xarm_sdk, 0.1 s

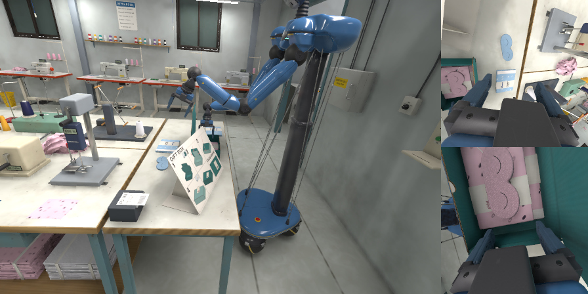R 542 -62 874, -2 32 -95, 100 6 1, 90. L 686 246 1151, 42 -1 -91, 91 1 42, 94. Base. Camera 431 1356 1487, 0 -90 -44, -100 -3 7
right.set_servo_cartesian([542.3, -62.5, 873.9, 179.7, -18.6, 93.8])
right.set_gripper_position(812)
left.set_servo_cartesian([686.2, 245.6, 1151.3, 155.3, 0.8, 90.0])
left.set_gripper_position(850)
base.move(0.0, 0.0, 0.0)

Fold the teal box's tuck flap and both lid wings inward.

right.set_servo_cartesian([545.0, -93.3, 872.6, 179.7, -17.9, 91.8])
left.set_servo_cartesian([685.9, 246.4, 1151.2, 155.3, 0.8, 90.0])
